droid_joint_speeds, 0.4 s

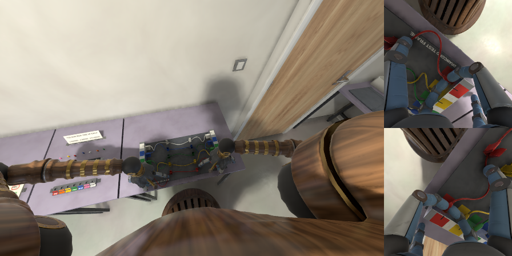R joints 80 61 -139 133 35 -81 77, 327 -236 877, 0 0 -100, 99 -10 0, 3, tips 0 -12 161, 116 0 177, 4 11 161, -115 0 177. L joints 60 73 -143 133 -142 69 -94, 325 216 876, 0 0 -100, -100 10 0, 4, tips 0 11 160, 117 0 177, 1 -12 160, -115 0 177. Torso joints 524. Base. Camera 101 -15 1754, 52 -11 -85, -21 -98 0

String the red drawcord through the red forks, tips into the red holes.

[-0.01, -0.01, 0.00, 0.00, -0.01, -0.01, 0.01, 1.00, 0.000, -0.025, 0.024, -0.003, 0.000, 0.002, 0.001, 0.036, 0.040, 0.002, 0.000, 0.002, 0.01, -0.04, 0.01, 0.00, -0.01, 0.04, -0.01, 1.00, 0.000, 0.024, 0.024, -0.003, 0.000, 0.001, 0.000, -0.036, 0.038, 0.005, 0.000, 0.000, 0.001, 0.000, 0.000, 0.000]
